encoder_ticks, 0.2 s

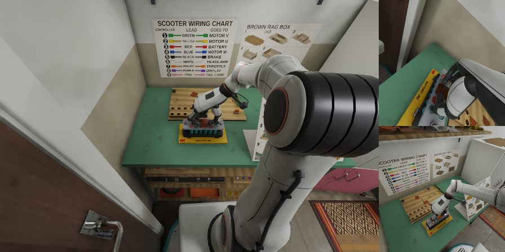R joints 10 8 110 14 86 -139, 508 56 87, 0 1 -100, 4 100 1, 20, tips 24 38 155, 24 95 156, 9 64 89, -15 60 80, -31 59 73. Torso joints 371. Base. Camera 19 152 635, 66 -3 -75, -5 -100 0
2160,2142,3299,2212,3025,469,20,24,38,155,24,95,156,9,64,89,-15,60,80,-31,59,73,371,0,0,2048

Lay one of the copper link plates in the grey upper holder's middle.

2160,2144,3300,2215,3020,469,0,25,53,149,26,80,150,9,64,89,-15,61,80,-30,59,73,371,0,0,2048
